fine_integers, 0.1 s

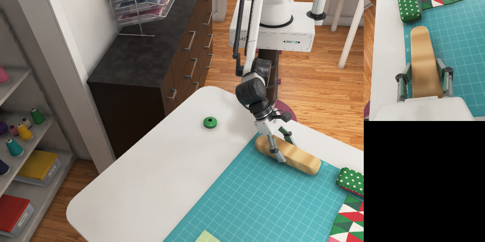R 772 99 30, 28 57 -77, 90 -44 1, 60. Camera 1495 -12 900, -66 -23 -71, -24 97 -8
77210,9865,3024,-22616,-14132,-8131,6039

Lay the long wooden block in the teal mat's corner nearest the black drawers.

77186,9866,2770,-22620,-14141,-8117,5120
